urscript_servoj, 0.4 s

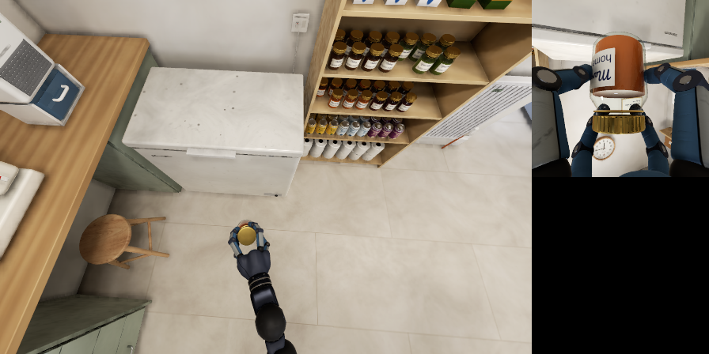R joints -5 -34 126 -2 -26 -45, 334 38 1013, 91 10 -40, 20 73 65, 63, tips 0 -52 146, 47 2 146, 2 27 144, -29 -3 144. Torso joints 591. Base. Head -13 68. Camera 255 -13 1654, 36 -8 -93, -23 -97 0
servoj([-0.0818, -0.5947, 2.2067, -0.0325, -0.4532, -0.7798])
rq_move(147)
set_thumb([0.000, -0.052, 0.146])
set_index([0.047, 0.002, 0.146])
set_middle([0.002, 0.027, 0.144])
set_ring([-0.029, -0.003, 0.144])
set_torso([0.591])
set_base([0.000, 0.000, 0.0000])
set_head([-0.2339, 1.1945])

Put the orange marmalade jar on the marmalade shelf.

servoj([-0.0787, -0.5942, 2.2093, -0.0349, -0.4555, -0.7803])
rq_move(174)
set_thumb([0.001, -0.026, 0.139])
set_index([0.010, -0.016, 0.131])
set_middle([-0.002, 0.017, 0.140])
set_ring([-0.013, -0.001, 0.138])
set_base([0.023, -0.031, -0.0261])
